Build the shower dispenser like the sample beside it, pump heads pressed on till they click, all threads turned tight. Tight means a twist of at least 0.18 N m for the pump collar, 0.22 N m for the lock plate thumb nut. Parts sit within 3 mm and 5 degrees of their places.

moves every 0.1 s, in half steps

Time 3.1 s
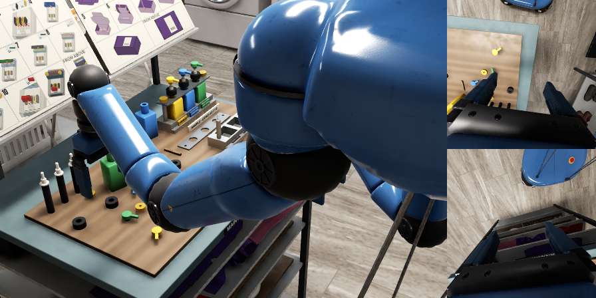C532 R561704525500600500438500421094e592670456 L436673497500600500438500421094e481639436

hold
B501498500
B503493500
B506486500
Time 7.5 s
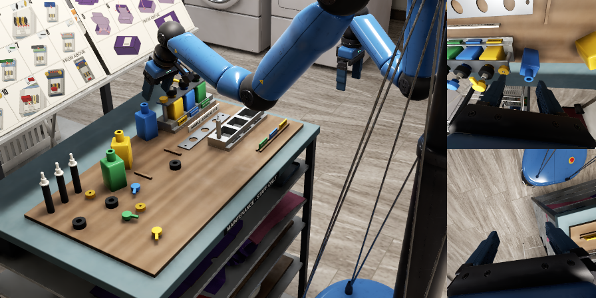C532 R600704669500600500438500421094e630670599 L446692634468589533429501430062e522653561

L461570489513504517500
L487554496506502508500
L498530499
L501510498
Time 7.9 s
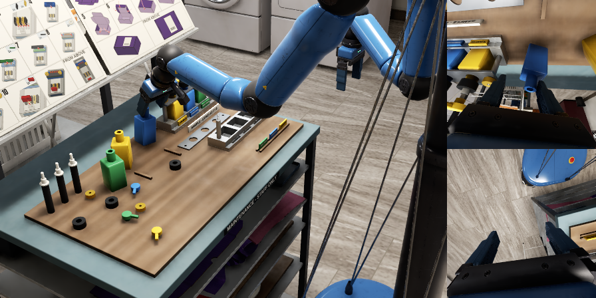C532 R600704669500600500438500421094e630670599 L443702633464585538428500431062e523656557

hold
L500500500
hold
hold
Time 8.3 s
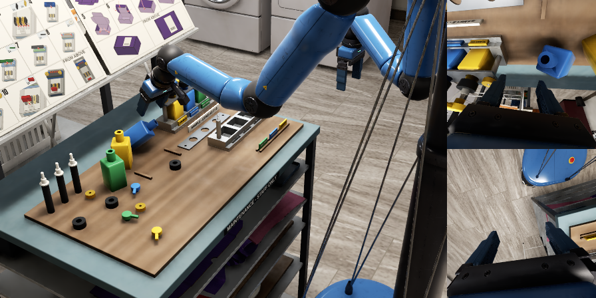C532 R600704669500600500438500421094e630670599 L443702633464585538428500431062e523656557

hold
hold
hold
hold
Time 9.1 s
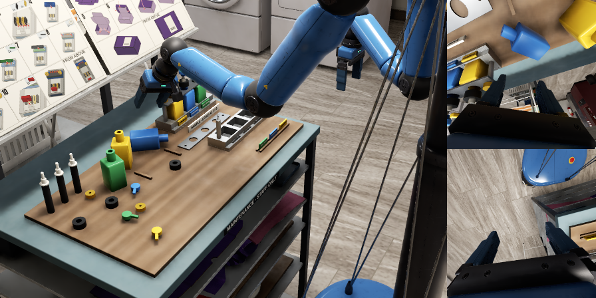C532 R600704669500600500438500421094e630670599 L442697630455585529414468460062e524656558

L493502483431574549500
L493504483427574543500
L494506481422574539500
L494508481420572537500
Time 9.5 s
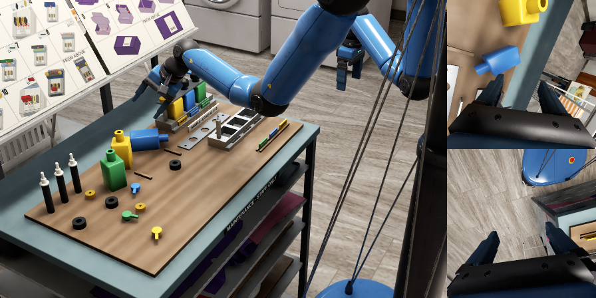C532 R600704669500600500438500421094e630670599 L440698626440579511428440536070e528657560

L494512481416570531500
L494516481413568528500
L494524481410564523500
L495532484411558519500
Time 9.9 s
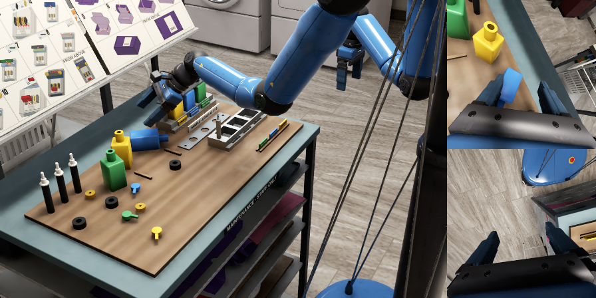C532 R600704669500600500438500421094e630670599 L439703622427568495472476593070e530657562

L497540489434540514500
L498544493462522506500
L499530497484510503500
L500514500
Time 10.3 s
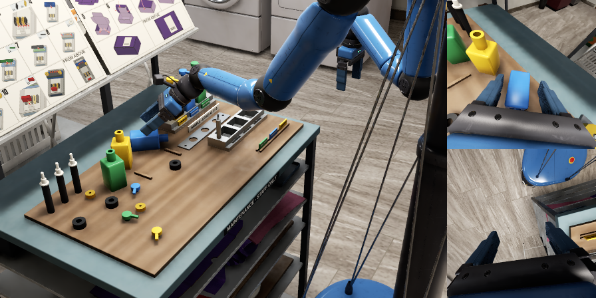C532 R600704669500600500438500421094e630670599 L438710621422562490488500599070e530656564

hold
hold
hold
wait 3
L499500497
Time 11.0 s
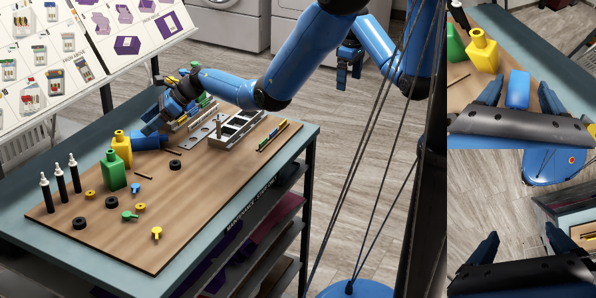C532 R600704669500600500438500421094e630670599 L438711621422562491488500599070e530656564

hold
L501498498
hold
hold
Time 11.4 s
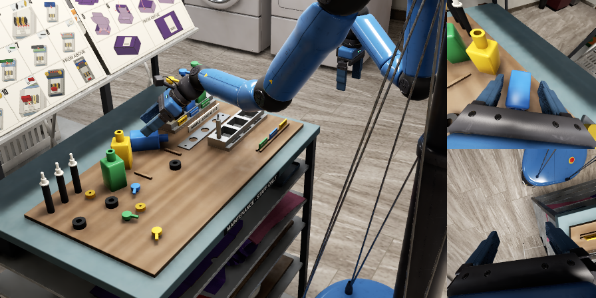C532 R600704669500600500438500421094e630670599 L438711621422562491488500599070e530656564

L504522499498498499500
L507544498
L504552499
L501550503
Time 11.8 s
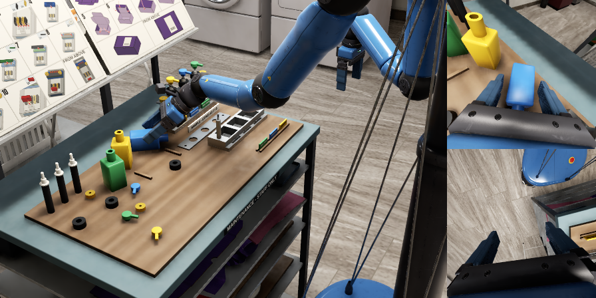C532 R600704669500600500438500421094e630670599 L439718621422562489487501599070e529654566

L500540500
L500526500
L500512500
hold
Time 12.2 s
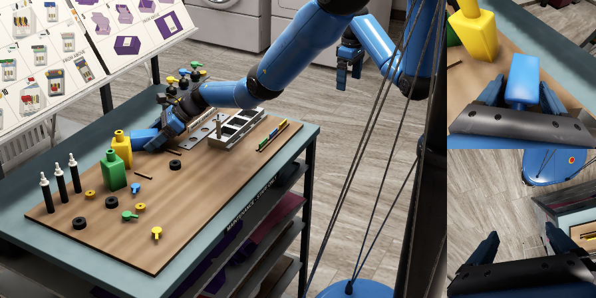C532 R600704669500600500438500421094e630670599 L439725621422562489487500599070e526651570

L503500499
L501500498500500500477
hold
L500500500
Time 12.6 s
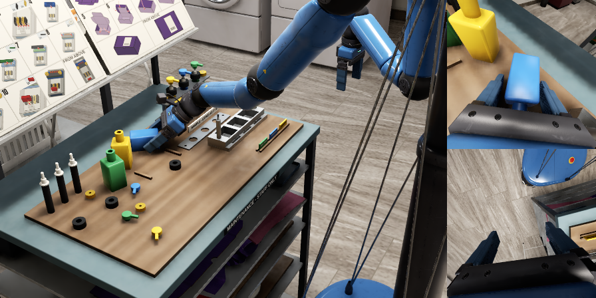C532 R600704669500600500438500421094e630670599 L439725621422562489487500599070e526651570

hold
hold
hold
hold
hold
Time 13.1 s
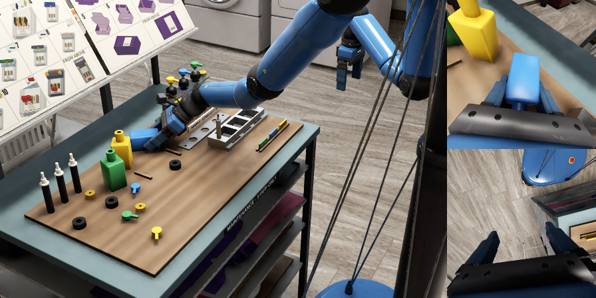C532 R600704669500600500438500421094e630670599 L439725621422562489487500599054e526651570

L502468501503498499492
L508436503509494499500
L535424510532480498500
L561428518558464498500
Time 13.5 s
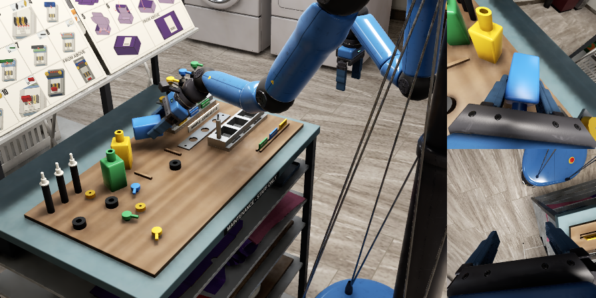C532 R600704669500600500438500421094e630670600 L444712622424565492476484596054e532657564

L578444524573452495500
L586460527581446491500
L587470529582442487500
L587472529581440485500
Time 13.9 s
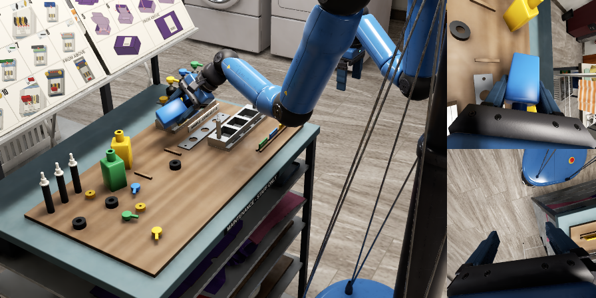C532 R600704669500600500438500421094e630670599 L463703628430572504441440554054e541663556

L587474529580438482500
L587476529578438480500
L589480530575438477500
L589482530574436474500
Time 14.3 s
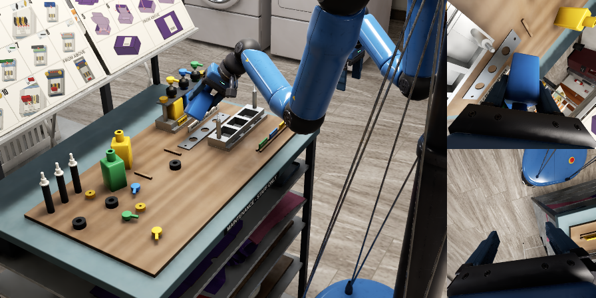C532 R600704669500600500438500421094e630670600 L482698634437576516422440484054e548665552

L589488530573436470500
L587498529572436467500
L585510529568436466500
L582524525562440466500
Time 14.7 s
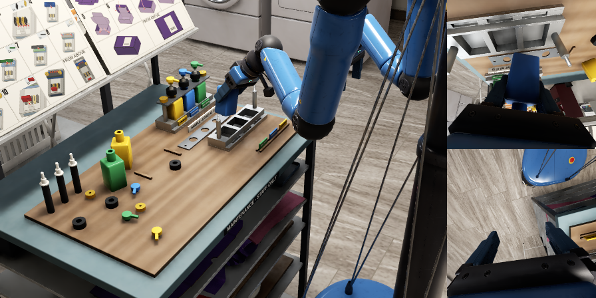C532 R600704669500600500438500421094e630670599 L501699641445579529435483426054e553667548

L556536517542460476500
L527544509521480488500
L508532503
L502514501
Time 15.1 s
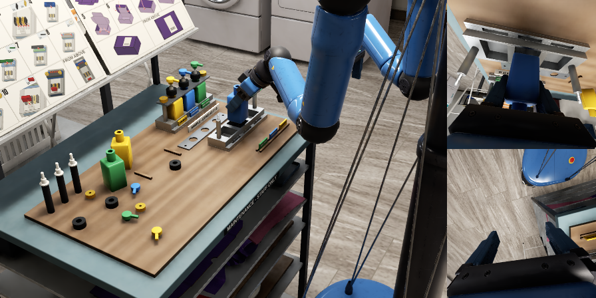C532 R600704669500600500438500421094e630670599 L507706642447578533446500416054e555668545

L500504500501500498500
hold
hold
hold
L498502499
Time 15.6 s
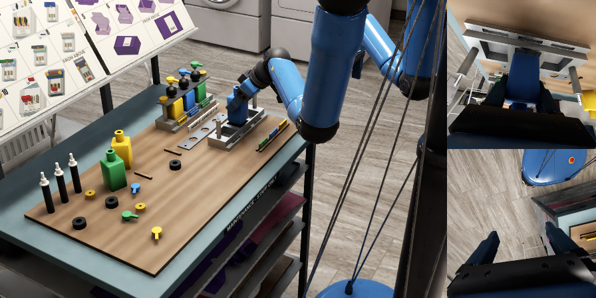C532 R600704669500600500438500421094e630670599 L507707642448579533446500416054e555668545

L496506499498500499500
L496508499
L498508499
L500510500
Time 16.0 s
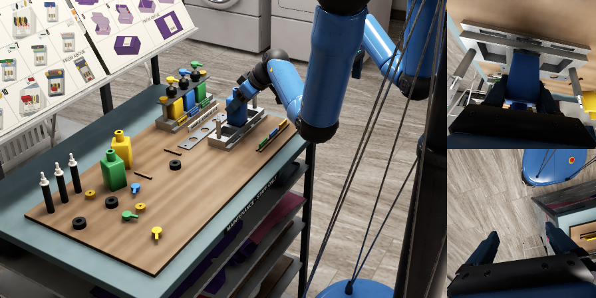C532 R600704669500600500438500421094e630670599 L506708642448579533446500416054e555668545

L500510500
L500508500
L500508500
L500510500
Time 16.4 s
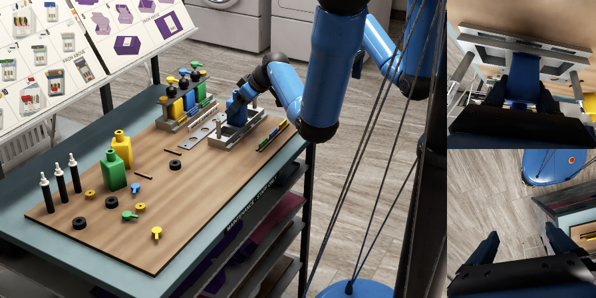C532 R600704669500600500438500421094e630670599 L506710642448579533446500416054e555668545

L500510500
L500508500
L501508498
L501510498
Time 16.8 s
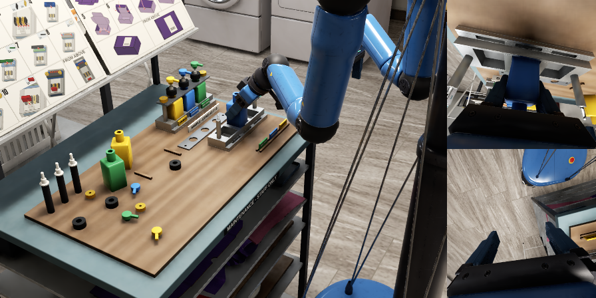C532 R600704669500600500438500421094e630670599 L506713642448579533446500416054e555668545

L500510500
L500510500
L500508500
L500506500
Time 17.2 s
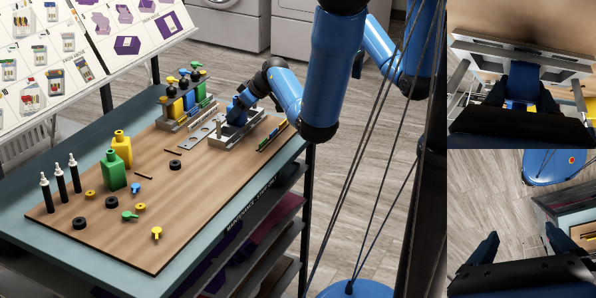C532 R600704669500600500438500421094e630670599 L506715642448579533446500416054e555668545

hold
hold
L500502500500500500510
hold
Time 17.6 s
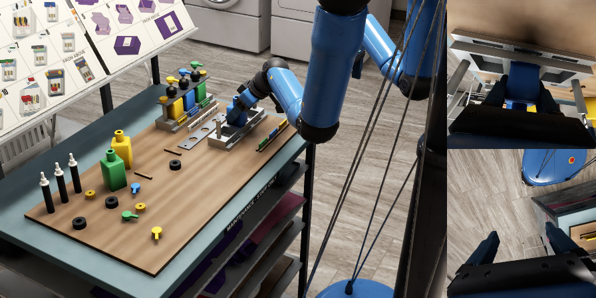C532 R600704669500600500438500421094e630670599 L506715642448579533446500416054e555668545

hold
hold
hold
hold
R489490494503500503460 L501480498
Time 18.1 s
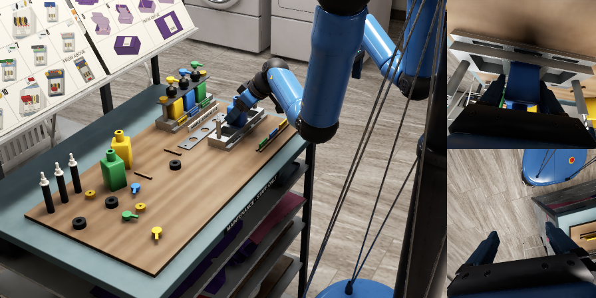C532 R600704669500600500438500421094e630670599 L506716642448579533446500416064e555668545

R472476484508498507500 L500446500
R447480470509496510500 L498414499
R418500454504494508500 L493392496499498497500
R400518445501494509500 L470398484498494493506
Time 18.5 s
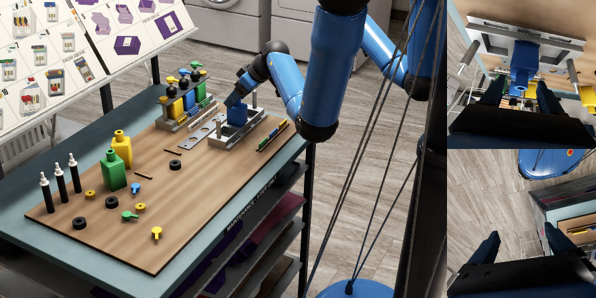C532 R588701663495600505440501420083e634669598 L506699642449579533447500416064e554667546

R394528444503492511500 L437424466498488487500
R396532444506492513500 L411456451498484482500
R396534444508494513500 L398480445498482482500
R399538443506494513500 L395494442496480480500
